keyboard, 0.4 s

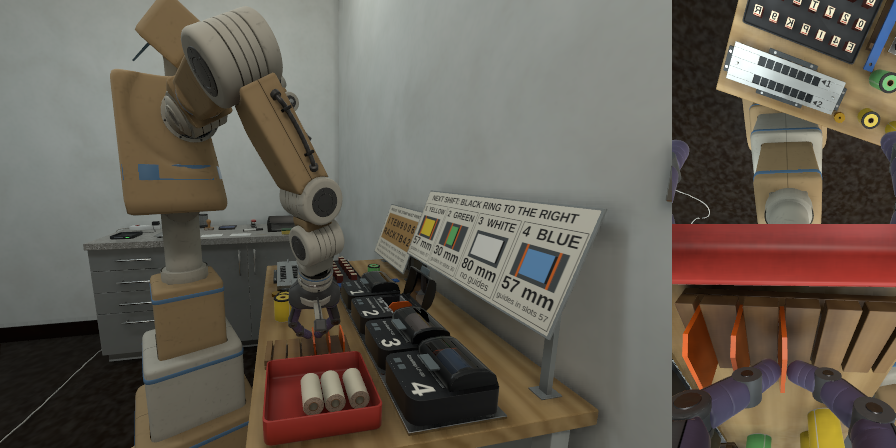R -48 315 562, -7 90 43, -99 -1 -15, 4, tips 0 -11 146, 0 10 147. L -164 4 1052, 0 100 0, 55 0 -84, 126, tips 0 75 146, 0 -74 147. Base. Camera 367, 0 16 99, 100 1 0

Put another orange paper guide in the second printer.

R> d1 r2 x4 thumb 0 9 -5 index 0 -15 -7
